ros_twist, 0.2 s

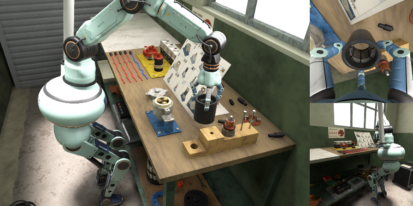R 427 -411 925, 0 0 -100, 57 -82 0, 83, tips 0 -49 146, 43 24 147, -43 25 146. Base. Camera -45 -1213 1509, 25 80 -55, 96 -29 0

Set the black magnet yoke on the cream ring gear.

twist: {linear: {x: -0.097, y: 0.052, z: 0.236}, angular: {x: 0.01, y: 0.01, z: -0.09}}
gripper: {position: 0.068}
thumb: {thumb_x: 0.000, thumb_y: 0.000, thumb_z: 0.000}
index: {index_x: 0.000, index_y: 0.000, index_z: 0.000}
middle: {middle_x: 0.000, middle_y: 0.000, middle_z: 0.000}
cmd_vel: {linear: {x: 0.000, y: 0.000}, angular: {z: 0.00}}
